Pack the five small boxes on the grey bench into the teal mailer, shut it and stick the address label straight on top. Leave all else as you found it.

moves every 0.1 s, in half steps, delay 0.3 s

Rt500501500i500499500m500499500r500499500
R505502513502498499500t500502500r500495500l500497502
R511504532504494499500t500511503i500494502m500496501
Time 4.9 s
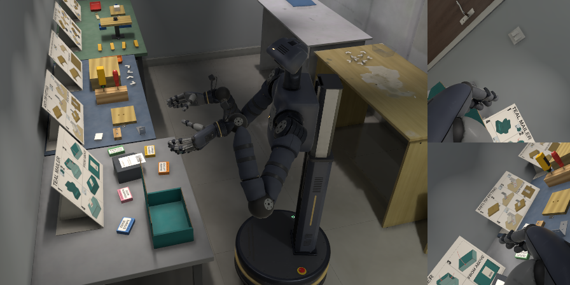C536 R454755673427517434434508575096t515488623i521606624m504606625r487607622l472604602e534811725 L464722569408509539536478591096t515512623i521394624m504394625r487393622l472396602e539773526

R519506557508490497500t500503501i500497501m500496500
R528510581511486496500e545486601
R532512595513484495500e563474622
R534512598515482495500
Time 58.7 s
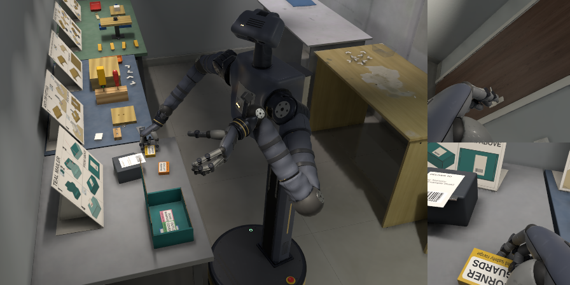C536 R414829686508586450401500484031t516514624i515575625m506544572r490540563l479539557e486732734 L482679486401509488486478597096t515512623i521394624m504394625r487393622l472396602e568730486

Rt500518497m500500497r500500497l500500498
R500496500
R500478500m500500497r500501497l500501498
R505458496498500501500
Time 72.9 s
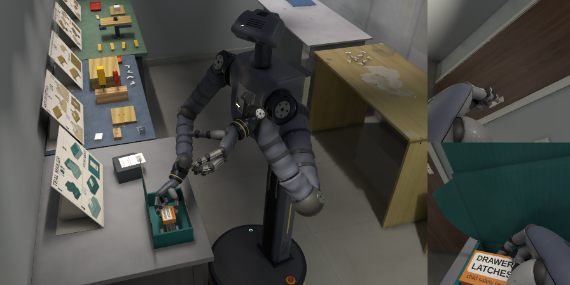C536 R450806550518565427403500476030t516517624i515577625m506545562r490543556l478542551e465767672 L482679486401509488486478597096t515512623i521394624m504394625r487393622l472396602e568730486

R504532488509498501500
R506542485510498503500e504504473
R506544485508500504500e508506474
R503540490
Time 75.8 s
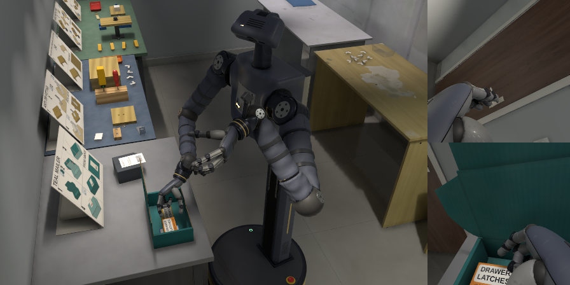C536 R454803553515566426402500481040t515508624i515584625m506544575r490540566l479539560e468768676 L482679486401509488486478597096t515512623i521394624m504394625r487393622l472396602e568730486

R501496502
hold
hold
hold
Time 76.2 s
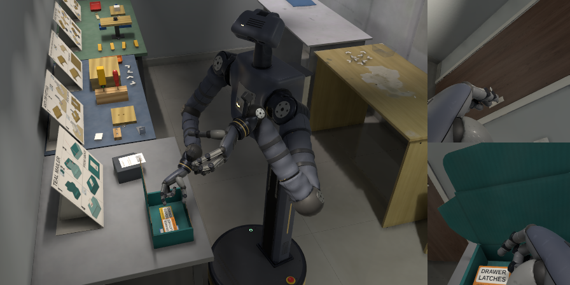C536 R456797558512562423401500484040t515508624i515584625m506543575r490540566l479539560e470768679 L482679486401509488486478597096t515512623i521394624m504394625r487393622l472396602e568730486

Rt500498501i501504501m500500504r500500501
Rt500492501i502510501m499503520r500498512l501499504
Rt500485500i504513501m498524542r498512541l501501526
Rt500483498i505516498m498555544r497539553l497524546
Rm499552528r496565540l491558539
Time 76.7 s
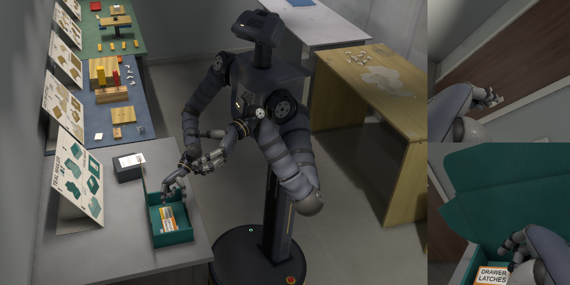C536 R456797557512562423401500484050t515503625i516592626m506544588r490538574l479538563e470768679 L482679486401509488486478597096t515512623i521394624m504394625r487393622l472396602e568730486

Ri502506498m500535507r499548516l491560517
Rm500517500r501525500l497536498
Rr501512498l501514495
R499500504499502498500t500503501i500497500m500494500r500501498l501490503 L498504501t500496501i500504501m500504500r500504500l500503502
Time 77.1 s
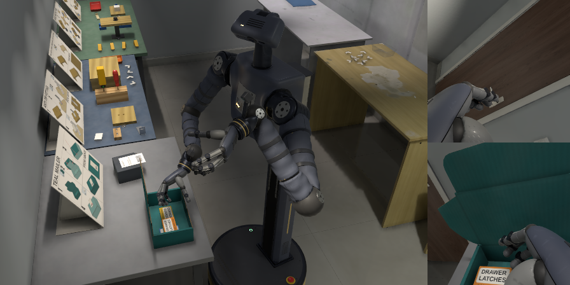C536 R456797557513562423401500484096t515489623i521603625m504597626r487595624l472588609e470768679 L482679486401509488486478597096t515512623i521394624m504394625r487393622l472396602e568730486

R492500520501504491500t500511501i500489500m500489500r500490499l501489504 L493518504496508495500t500489501i500512501m500512500r500512500l500509505
R484498539502504482500t500515501m500489500r500489500l500495502 L484536510492516490500i500513501m500512500r500512500
R476498559504506473500i501493499m500488500r500488500l500494501 L475556513489522487500t500487500i500511500m500512500r500512500l501509504
R472498573505510466500t500510500i501492500m500488500r500488500l500493501e473456562 L469568515487526486500t500488500i500511500m500512500r500512500l501510503
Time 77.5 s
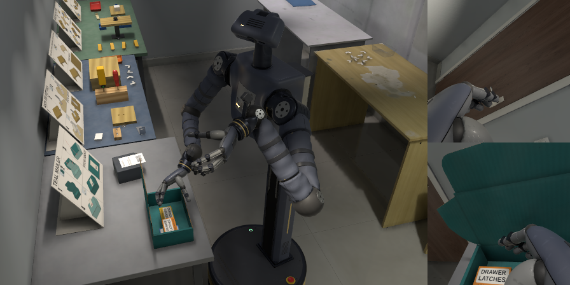C536 R456797559513562423401503485090t515493624i520598627m504597625r488598622l472590608e470768681 L482680486401510490488480597093t515507624i521400626m504399625r488398622l472399604e570731486

R467500577505512465500t500511500i500488500m500488500r500489500e471450563 L467570515484528484500t500487500i500511500m500512500r500512500l501510502
R464502574505512465500t500503500i500499500m500501500r500497500l500501500 L467570515483530482500t500487500i500511500m500512500r500512500l500512501
R463506572505512465500t501508500i500498500m500500499r500498500l500499500 L468570513485530482500t500489500i500511500m500512500r500512500l500512500e538506512
R463506570505512465500t500503500i500497500m500497500r500498500 L468568513485530482500t500490500i500512500m500512500r500512500l500511500
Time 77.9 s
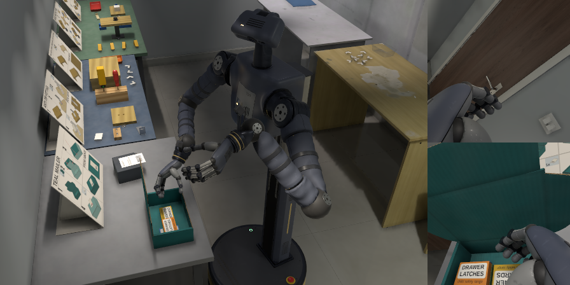C536 R450797574522560423404526493061t515508625i521585626m504583626r488583622l472583609e465759693 L475695490402521507505490599061t515492624i521416626m504415625r488415622l473413609e578738490

R462512568505512465500i500497500m500495500r500498500 L469566515485530482500t500491500i500511500m500511500r500511500l500511500
R459516567503514465500i500496499 L469566515485530482500t500492500i500506500m500505500r500505500l500504500
R456522562502518468500t500506499 L468566513483530482500t500497500i500504500m500504500r500504500l500504500
R454526556502520470500t500501500 L468566513483530482500t500497500
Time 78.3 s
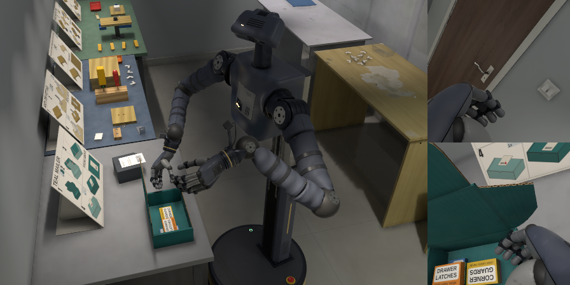C536 R442798589530555422414551503052t515514625i521582626m504581625r488580622l472583609e461748705 L469710494410536526528499596033t515478624i521430626m504430625r488430622l473427609e585738492

R456526545502520470500t500499500e487472513 L467564515485528482500t500496499i500504499m500503499
R459520535502522470500 L467564515485528482500t500498500i500500499m500501500
R465506527502522470500 L467564514485530482500i500499500
R473492520504520469500 L467564514483530482500m500499500
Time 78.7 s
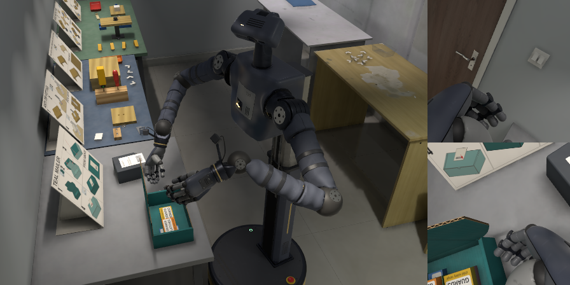C536 R433803602531548418430570515049t515515624i521579625m504580625r488580622l472582609e459741711 L462725498424551540549505587024t515473624i521435625m504434625r488433622l473431609e584735491

R479480512504520469500 L467566515483530482500
R484474508502520468500 L468568517485530482500
R487468505502520468500 L466568518485530482500
R488464502504520469500 L464568519483528482500
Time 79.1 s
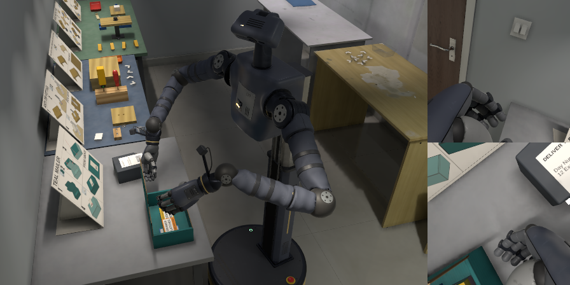C536 R426801606528542414455585527050t515514624i521579625m504580625r488580622l472582609e457738711 L454743502445567549570507571024t515473624i521433625m504434625r488433622l473431609e577735489

R491458499504518469500 L462570519483528482500
R494456496502518468500 L462574519485528482500
R496454495502520468500 L465574522487526486500
R496450495504518467500 L470570525488520489500
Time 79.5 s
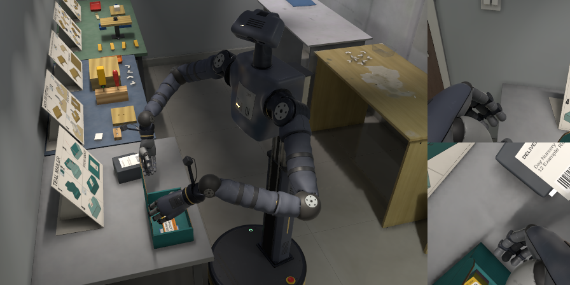C536 R423794606525538411478592534050t515514624i521579625m504580625r488580622l472582609e455735710 L448757506463578551583504555024t515473624i521433625m504433625r488433622l473431609e565739490

R498448494504518469500 L479558524494512494500
R497448492502518470500 L488542521497504497500
R499448492502518468500 L496522512
R499446492502518468500
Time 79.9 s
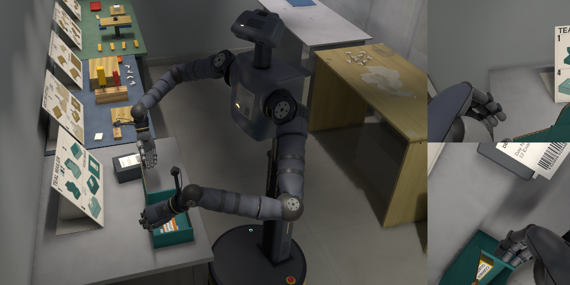C536 R422783605520535408506593537050t515514624i521579625m504580625r488580622l472582609e452733708 L442772511478584549591500541024t515473624i521433625m504433625r488433622l473431609e555744493

R499448490502518468500
R497450486504518467500
R499456473502518470500
R503466461502516474500
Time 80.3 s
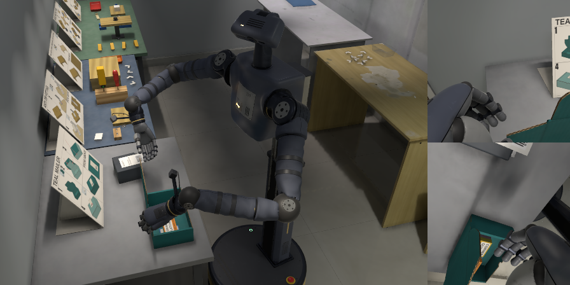C536 R422770603514532406537586535050t515514624i521579625m504580625r488580622l472582609e450731706 L441775512478585548591500541024t515473624i521433625m504433625r488433622l473431609e554745494

R504484456501510485500
R503500459e485504469
R504506475499500498500
hold
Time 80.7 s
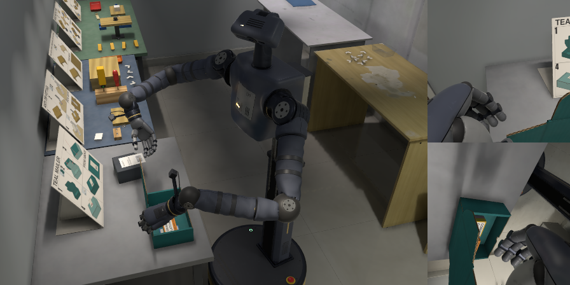C536 R422764596510531406553578532050t515514624i521579625m504580625r488580622l472582609e446732700 L441775512478585548591500541024t515473624i521433625m504433625r488433622l473431609e554745494

hold
hold
hold
hold
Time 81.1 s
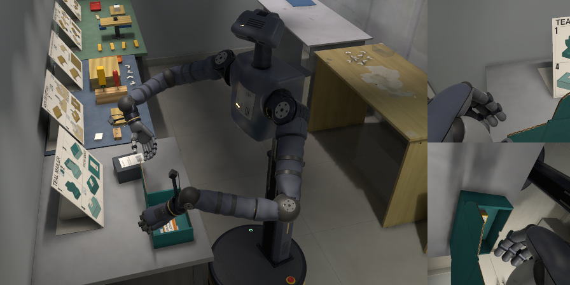C536 R422765593510531405554578531050t515514624i521579625m504580625r488580622l472582609e445732697 L441775512478585548591500541024t515473624i521433625m504433625r488433622l473431609e554745494

R501504485501500502500 L497516510t500497499i500502499r500502500l500502500
R505508471 L493532522500502500500t500492498i500504499m500501500r500505500l500505500
R507510459501500502500 L490540527t500496500i500505500m500504500r500504500
R506512456501500504500t500501500r500499500l500499500 L491540524t500498501i500503501
R506512456499498504500t501505500i500498501m500498500 L491540522t500502501i500499500m500500501
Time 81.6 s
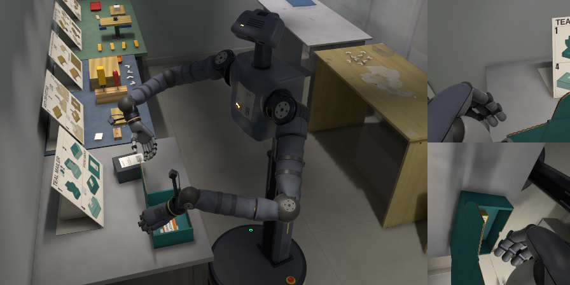C536 R423765591510531406553578532050t515514624i521579625m504580625r488580622l472582609e444733695 L441777514478585548591500541022t515471624i521435625m504433625r488435622l473432609e553747495

R505512460499498504500t500501500i500500501m500499500 L493532517t501493498i500503499m500502500
R505510465499500504500m500499500 L496518512t500499500i500501500
R503508472499500504500 Lt500495499i500503500m500502499
R503506484t500499500 Lt500492498i500505499m500502499
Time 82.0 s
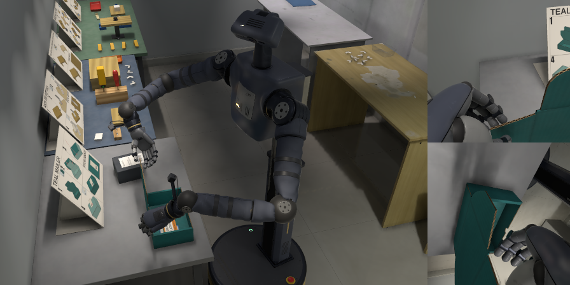C536 R424768581510531406551580532047t515516625i521578625m504579625r488580622l472582609e442736687 L439786519479585549592500540016t515468624i521438625m504436625r488438622l473436609e552751499

Lt500503500i500499500m500501500
Lm500500501
Lt500506502i500501501m500502501r500504500l500504500
Lt500503501m500504500r500505500l500505500
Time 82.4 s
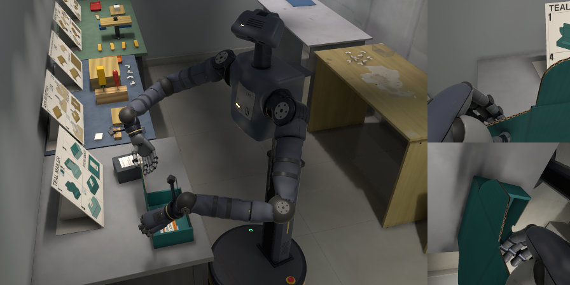C536 R424770576510532406549581532048t515515624i521579626m504579625r488580622l472581609e442737684 L438787520479585548592500540006t515461623i521442624m504439624r488438622l473436609e551751499

Lt500502501i500505500m500505500r500505500l500505500
Li500506500m500505500r500506500l500506500
Lt500501500i500505500m500505500r500506500l500506500
Li500505500m500505500r500506500
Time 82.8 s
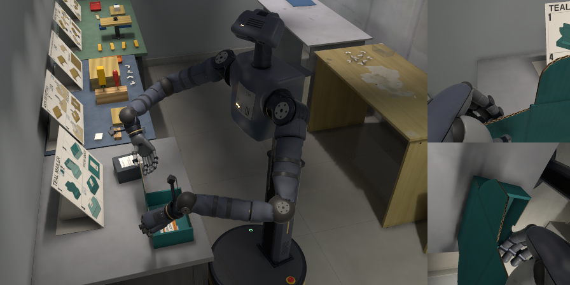C536 R424770576510532406549581532048t515515624i521579626m504579625r488580622l472581609e442737684 L438787520479585548592500540011t515468624i521442626m504442625r488441622l472440609e551751499

Lt500495499i500502499m500501499r500502499
Lt501488497i500505498m500501499r500503499
Lt501482495i499507497m500503498r500503499
Lt502480493i499508496m500504498r501503499l500504500
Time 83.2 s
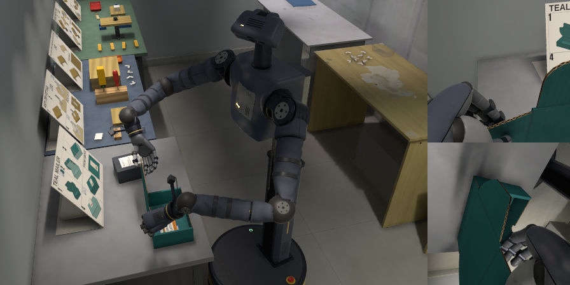C536 R424770576510532406549581532048t515515624i521579626m504579625r488580622l472581609e442737684 L438787520479585548592500540006t515469624i521448626m504448626r487447622l472446609e551751499

Li499508496r501504498
Li499510496m500504498r501505498
Lr501504498
hold
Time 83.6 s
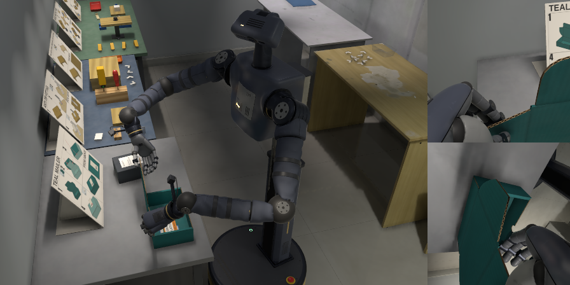C536 R424770576510532406549581532048t515515624i521579626m504579625r488580622l472581609e442737684 L438787520479585548592500540000t515463624i521450624m504448624r487447622l472449610e551751499

hold
R504500501498498511500t500501500i500499500m500499500r500499500l500499500 L502500499501500502500
R507500502495496523500r500497500l500498500 L504500501499500504500
R512500504495494529500t500505499i500496499l500498500 L507500502
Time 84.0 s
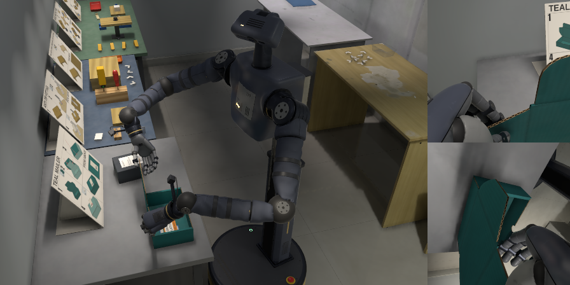C536 R424770576510532406549581532048t515515624i521579626m504579625r488580622l472581609e442737684 L438787520479585548592500540000t515463624i520450625m504448624r488448622l472451609e551751499

R514500504495494534500t500502500m500498500l500498500 L507500502498498505500
R514500504493494536500t500506499i500496499r500499500l500498500 L504500501r500502499
R514500504494494538500t500511498i500494499m500496499r500495500l500494500 L504500501499500504500
R514502504496496537500t501517497i500491499m500495499r500499500l500499500 L504500501500500506500
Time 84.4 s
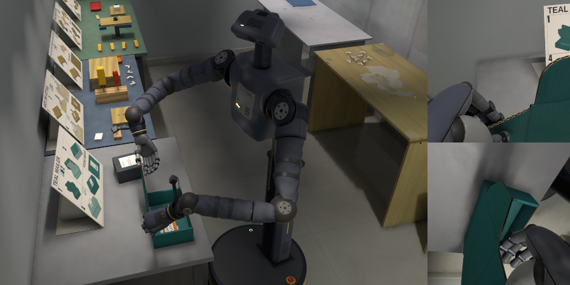C536 R426770577507530405530590531043t515518624i521576625m504577625r488577622l472579609e443736688 L439787520476584548591503540000t515463624i520450625m504448624r488448622l472451609e554752499

R514504504495496535500r500499500 L507500502498500507500
R518504504493498536500t499509499m500497500l500502500e520520521 L509500501498500507500e516498497
R521506506494500538500t498504499i500495499m500499500e537546517 L510500503498500507500e516498497
R519508506492500539500t497501500i501497500e547558514 L508500504496500508500
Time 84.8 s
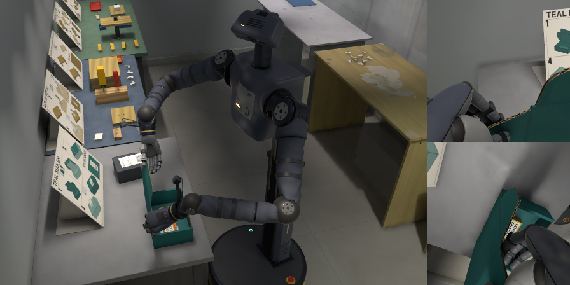C536 R429770577503528404503596528030t518528623i520573625m504572624r488575622l472577609e445737693 L441787520472584547591508540000t515463624i520450625m504448624r488447622l472451609e556753499

R519508506492500539500t496496501i501499500m500501500l500499500e549556513 L507500502499500509500
R516508505494500538500t496493502i501501501m500502501r500499500e546548512 L507500502500500506500
R516508503495502540500l500498500e549548507 L504500501499500504500
R513508502495502540500t495494501r500499500e556554504 L503500501499498503500
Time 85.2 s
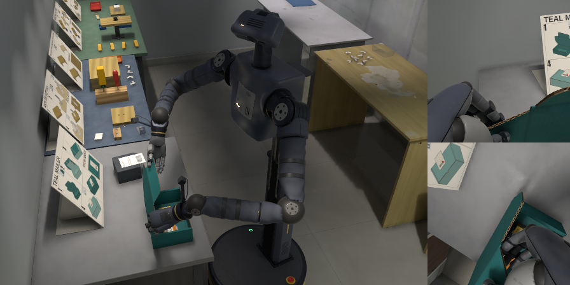C536 R434772579496522403473594523031t519526624i520572625m504572625r488575622l472577609e454747696 L442787521467582546591514540000t515463624i520450625m504448624r488447622l472451609e560753499

R511508502497502539500t494497500i502501500m500499500r500498500l500498500e565560499 L503502501
R509508501497504539500t493498499e575560496 L503500501501500502500
R509510501497504539500t493499499i502500500m500498500r500498500l501498500e582558493
R509510501497504539500t492500499i503500500e588556493
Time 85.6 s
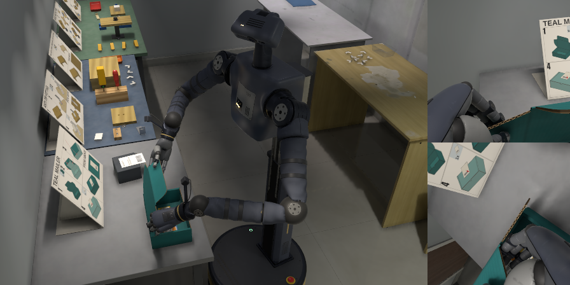C536 R437773579491518402451585520036t519521625i519572625m504573625r488573622l472575609e466758698 L443787521465582545590516540000t515463624i520450625m504448624r487447622l472451609e562753500

R507510502495504540500t496504499i502499500r500498500l500498500e596552490
R504510501495504540500t497511498i501496499m500498499e603546486 L500500500
R504512501495504540500t498517496i500493499m500496499r500498500l500498500e607540480
R503514501497502539500t498518495i500492498m500495498e605532479
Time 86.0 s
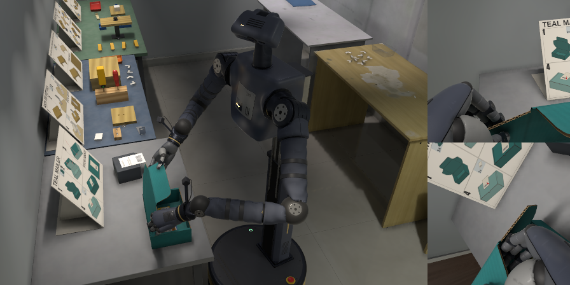C536 R438775579484512402430568520033t518523624i521570625m504571625r488571622l473573609e484770696 L443787521465582545590517540000t515463624i520450625m504448624r487447622l472451609e562753499

R501516502498502539500t498517495i500492498m500496499r500498500l500498500e594524478
R501516502498500539500i500491498m500497499e588518474
R499516503498500539500t497513496m500498500r500498500l500498500e584514467
R497514503496500537500t497513496m500498500e581512459
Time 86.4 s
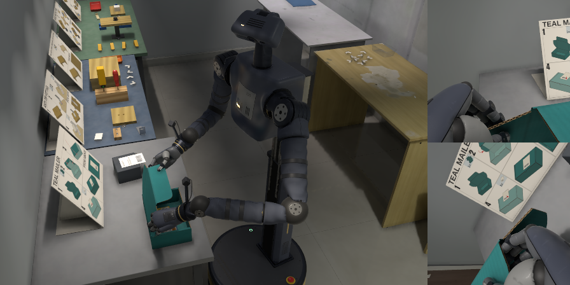C536 R439777579480503402411542519019t520532622i520567624m504566624r488569622l472571609e505776692 L443787521464582546590517540000t515463624i520450625m504448624r487447622l472451609e562753500

R497512503496500537500i500492498r500498500l500498500
R498512501498500539500t497513496i500491498m500498500
R498512501500500538500r500498500l500498500
R498510501502502537500t496513496i501490498
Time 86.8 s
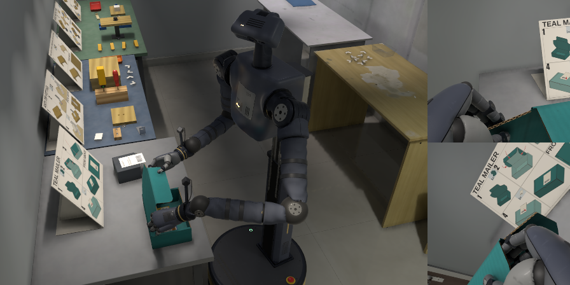C536 R438779580481495402403516518016t521534623i520567624m504564623r488567622l472569609e522779683 L443788521465582546590517540000t515463624i520450625m504448624r487447622l472451609e562753500

R498508501506502536500m500499500l500498500e544494424
R498506501507504538500e517496450
R496504501507504538500t495512496i501489498m500499500r500499500
R494502502506502536500e492504477
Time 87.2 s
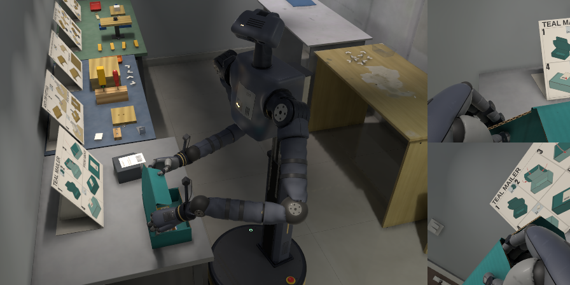C536 R438781579482494402402493518012t523536622i520566625m504561623r488565622l472567609e536779665 L443787521464582546590517540000t515463624i520451625m504448624r487447622l472451609e562753500

R496502501506502530500e484506491
R498502501504502518500t493510497
Rt492508498i500489498m500504502
Rt492506498i500490498
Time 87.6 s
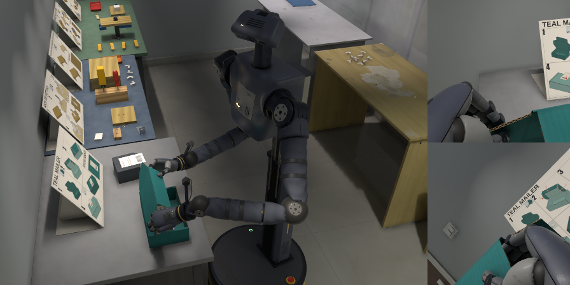C536 R438782579482493402407469520010t525537622i520567625m504557622r488564622l472566610e535779660 L443787521464582545590517540000t515463624i520451625m504448624r487446622l472451609e562753499

Rt491504499i501491499
Rr500494500l500494500
R499498503499500492500t492510496i501487497m500502500e496500518 L497500499499500498500
R499496503497500478500t493514495i500485496m500501500r500495500l501495500e491502537 L497498499501500496500
R497496503496498470500 L496498499
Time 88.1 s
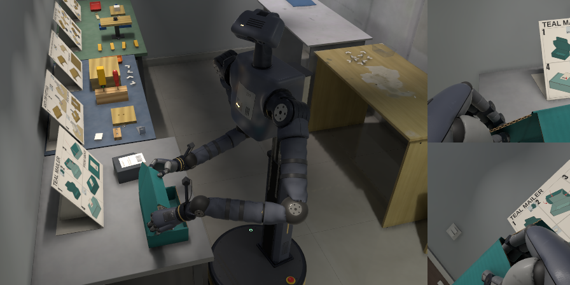C536 R437782579482493402408467520010t525537623i520567626m504557623r488563622l472565610e535779660 L443787521464582545590517540000t515463624i520451625m504448624r487446622l472451609e562753499

R497496503495498468500t494515495 L495500498501498496500
R499496503495500466500
R501498502495500466500
R499496504495498466500
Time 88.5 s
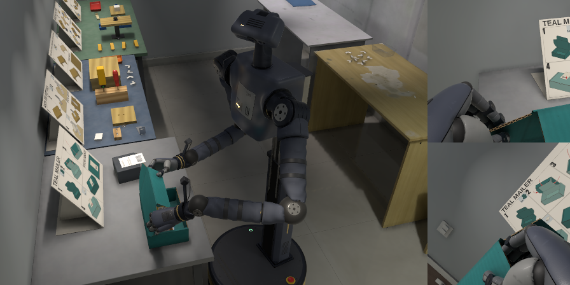C536 R437781580482493402402489519007t522538623i519563625m504557623r488558622l473560610e532780669 L442787521466582546590515540000t515463624i520451625m504448624r487447622l472451609e560753499

R498496505494498464500t496514495i501490497m500499500r500498500l500498500
R496498506494500464500
R498498505494500464500
R498498507494498464500t497513495i500489497m500499500
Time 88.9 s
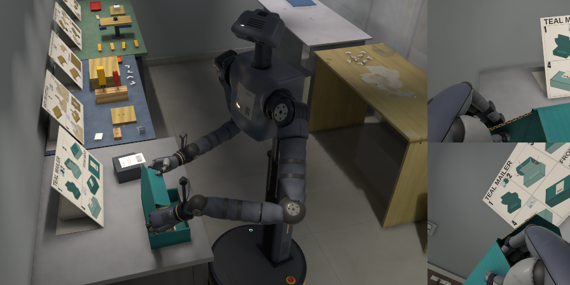C536 R437780580482493402403517517005t521539623i520562625m504557623r488558622l473560610e527780678 L442787521467582546590514540000t515463624i520451625m504448624r487447622l472451609e560753499

R496498508494498464500i500488497r500499500l500499500
R496498506495498461500t499512495m500499500e469496521
R496498506495498461500t499513495m500499500r500498500l500499500
R496500506494498464500t500514495m500498500l500499500
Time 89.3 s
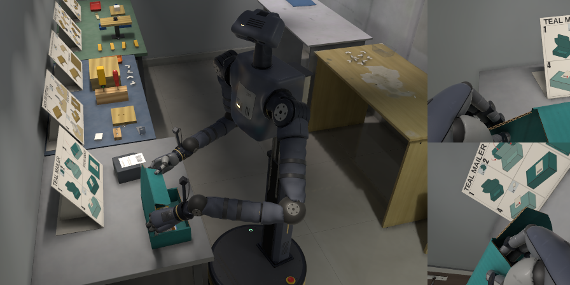C536 R437780580481493402411544514002t519541623i521560625m504556623r488556622l473558610e519779684 L442787521467582546590514540000t515463624i520451625m504448624r488447622l472451609e560753499

R496500506494498464500t500515494i499490497l500499500
R496500508494498464500r500499500l500498500
R494498508494498464500t501513495r500499500 Lt501482493i500509496m501503499
R494500506493498462500t501510497i500493498
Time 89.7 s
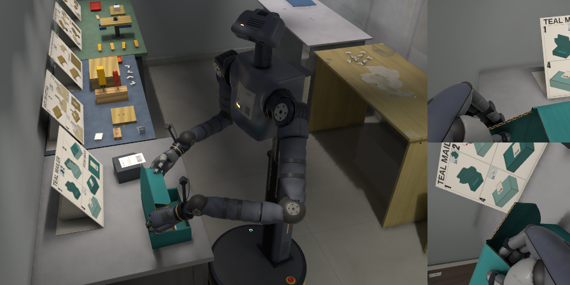C536 R436779580482494402427567510000t519541623i521558625m504554623r488554622l473557610e513779686 L442787521467582546590514540000t515463624i520451625m504448624r488447622l472451609e560753499

R494500508494498464500t502508498i500494498m500501501r500499500
R498498518497498473500t502505498i500496499e475492519
R500498525502500487500t501504499i500498500e486490528
R503498528504502507500t499502500i500499500
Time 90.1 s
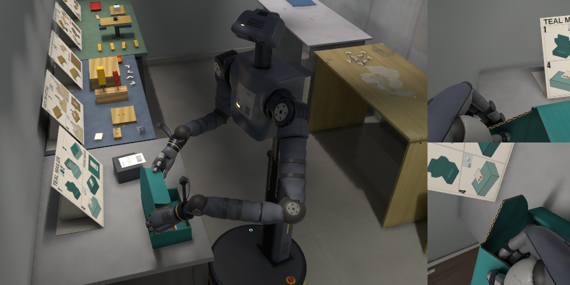C536 R436778581482494402448585505000t519541623i521556625m504554623r488553622l473555610e506778688 L442787521467583546590514540000t515463624i521451625m504448625r488447622l472451609e560753499

R507500525507502527500t498500500i500501500m500500499r500501500l500501500
R508502525508500535500t498499499i500503499m500502499r500503500l500503500
R508500523509500537500t498498499i500504500m500503500r500505500l500504500
R506500523509502537500t499498499i500505500m500505500r500505500l500505500
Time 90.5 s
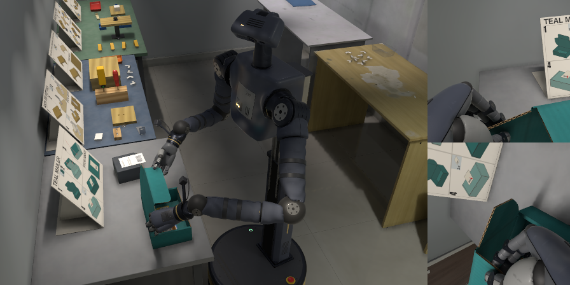C536 R437778586481497402445583507002t520539625i521556625m504555624r488553622l473555610e507776693 L442787521467583546590514540000t515463624i521451625m504448625r488447622l472451609e560753499

R507500521509502537500t497491500i500507501m500508501r500511500l499511500
R507500521509502537500t496490500i500506500m500507501r500509500l500510500
R505496521509502537500t497493500m500506501r500507500
R498492524510502537500t498498500m500503501
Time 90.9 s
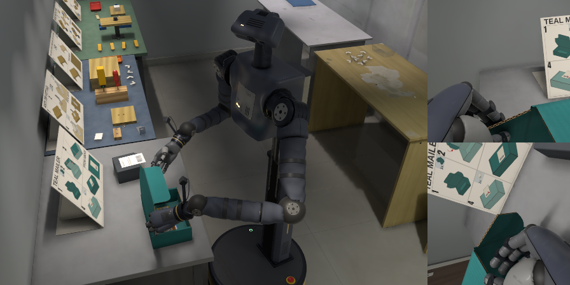C536 R439778591482499402424564513012t518534624i521562625m504560623r488560622l472562610e515775697 L442787521467583545590514540000t515463623i521450625m504448625r488448622l472451609e560753499

R485486524514502535500 L501500502
R464472525519500530500
R441458526524500526500e433488532
R425450528526500521500e402480536
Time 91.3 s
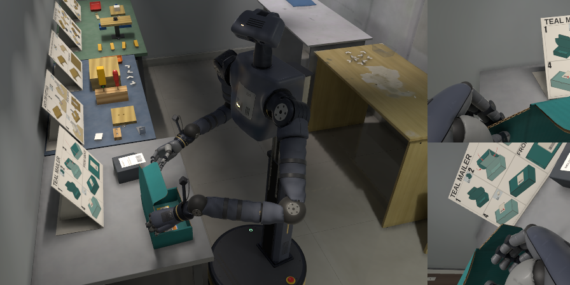C536 R438776596481502402410540519023t515527624i521566625m504566625r488567622l472569610e522773698 L442787520467583546590514541000t515463623i521450625m504448625r488448622l472451609e560753499

R416444527527500518500e388472536
R412442526529500517500e385460533
R412442528531500517500e388448530 Lt501484494r500501500
R416444527531498517500e390434531
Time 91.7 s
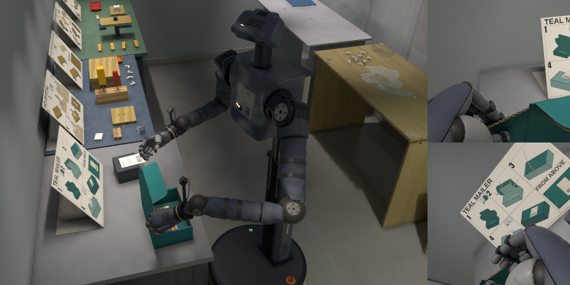C536 R423767602480518404405520524023t515528624i521566625m504566625r488567622l472569610e502769706 L442787521467583546590514541000t515462623i521450625m504448625r488448621l472451609e560753499

R422448525532494514500e395422532
R433460521533488510500e407412532
R448472516531482504500
R468486511529478498500
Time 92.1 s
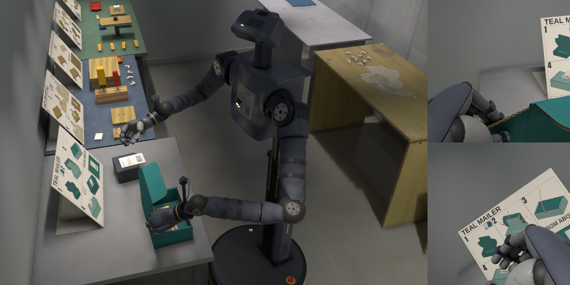C536 R402754609479541411403500523023t515528624i521566625m504566625r488567622l473569610e478755713 L442787521467583546590514541000t515462623i521450625m504448625r487448622l472451609e560753499

R486498509528476495500
R501510504525474492500
R513518500521472487500
R522526497519472483500
